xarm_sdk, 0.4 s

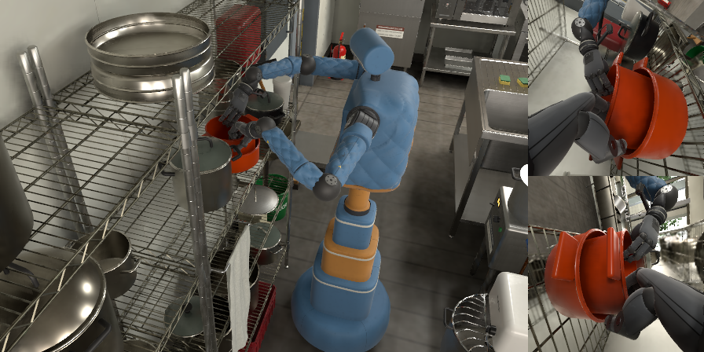R 573 214 1350, 58 25 -78, -31 95 8, 26, tips 17 27 123, 25 68 124, 6 70 124, -15 70 121. L 480 372 1350, 53 12 -84, -52 83 -21, 25, tips 17 -27 123, 26 -69 124, 6 -69 124, -13 -40 66. Camera -69 1729 2314, 24 -76 -61, -95 -31 1
right.set_servo_cartesian([572.9, 213.6, 1350.1, 174.0, 38.6, -165.8])
right.set_gripper_position(226)
right.move_thumb(17.2, 26.8, 122.9)
right.move_index(25.5, 68.1, 124.2)
right.move_middle(5.6, 69.5, 124.2)
right.move_ring(-14.6, 69.6, 121.0)
left.set_servo_cartesian([480.3, 372.3, 1350.0, -166.2, 30.3, -140.9])
left.set_gripper_position(222)
left.move_thumb(16.9, -27.2, 122.9)
left.move_index(25.5, -69.0, 124.5)
left.move_middle(5.6, -68.6, 124.4)
left.move_ring(-13.1, -40.2, 66.0)

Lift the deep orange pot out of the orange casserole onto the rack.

right.set_servo_cartesian([572.1, 213.9, 1350.3, 174.0, 38.6, -165.8])
right.set_gripper_position(137)
right.move_thumb(17.2, 31.9, 123.7)
right.move_index(24.3, 61.1, 125.0)
right.move_middle(5.6, 61.9, 124.9)
right.move_ring(-14.6, 64.6, 121.0)
left.set_servo_cartesian([480.2, 372.0, 1349.9, -166.2, 30.3, -141.0])
left.set_gripper_position(186)
left.move_thumb(17.3, -25.9, 123.4)
left.move_index(25.5, -65.0, 125.0)
left.move_middle(5.6, -62.9, 124.9)
left.move_ring(-13.1, -40.2, 67.0)
